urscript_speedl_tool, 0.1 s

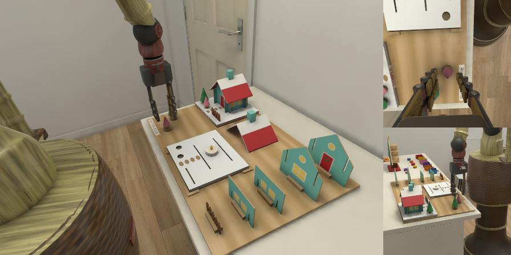R -140 396 680, 0 100 0, -92 0 -38, 43. Camera 475, -6 57 82, 99 11 0

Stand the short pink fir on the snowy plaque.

speedl(in_tool([-0.004, -0.003, 0.089, 0.00, 0.00, 0.00]), a=5)
rq_move(172)
